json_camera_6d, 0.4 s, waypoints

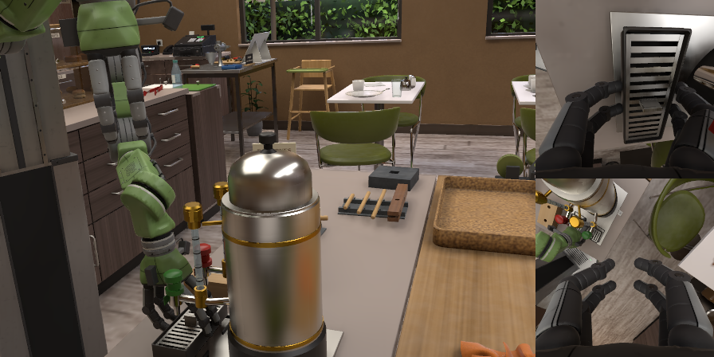R -177 -65 683, 10 95 30, 24 27 -93, 26, tips 18 -21 147, 18 21 147, -18 21 147, -18 -21 147. L -170 274 1030, 17 96 23, 91 -6 -40, 67, tips 18 74 143, 18 -9 143, -18 -8 142, -18 75 145. Base. Camera 1331, -5 -95 -29
{"right": {"position": [-0.177, -0.065, 0.683], "rotation": [0.966, -0.164, 0.198, 0.237, 0.267, -0.934], "gripper": 0.026, "thumb": [0.018, -0.021, 0.147], "index": [0.018, 0.021, 0.147], "middle": [-0.018, 0.021, 0.147], "ring": [-0.018, -0.021, 0.147]}, "left": {"position": [-0.170, 0.274, 1.030], "rotation": [0.372, -0.280, 0.885, 0.913, -0.063, -0.403], "gripper": 0.067, "thumb": [0.018, 0.074, 0.143], "index": [0.018, -0.009, 0.143], "middle": [-0.018, -0.008, 0.142], "ring": [-0.018, 0.075, 0.145]}, "base": [0.000, 0.000, 0.000]}

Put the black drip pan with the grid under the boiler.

{"right": {"position": [-0.178, -0.066, 0.684], "rotation": [0.966, -0.164, 0.199, 0.237, 0.267, -0.934], "gripper": 0.026, "thumb": [0.018, -0.021, 0.147], "index": [0.018, 0.021, 0.147], "middle": [-0.018, 0.021, 0.147], "ring": [-0.018, -0.021, 0.147]}, "left": {"position": [-0.162, 0.276, 1.028], "rotation": [0.372, -0.280, 0.885, 0.912, -0.068, -0.405], "gripper": 0.053, "thumb": [0.018, 0.062, 0.147], "index": [0.018, 0.002, 0.138], "middle": [-0.018, 0.003, 0.137], "ring": [-0.018, 0.065, 0.148]}, "base": [0.000, 0.000, 0.000]}
